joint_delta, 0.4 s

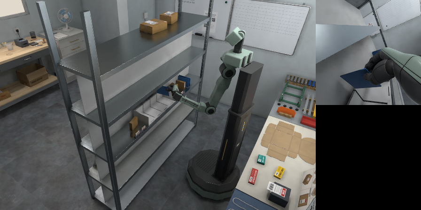R joints -46 7 112 -73 -91 126, 590 178 226, 90 2 -45, 10 -98 15, 0, tips 20 47 148, 31 65 150, 8 66 150, -14 52 67. Torso joints 697. Base. Camera -730 1636 1440, 57 -57 -58, -70 -71 1

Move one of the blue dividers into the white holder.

R502480480489536562500t503518494i498491496m499493496r500500500
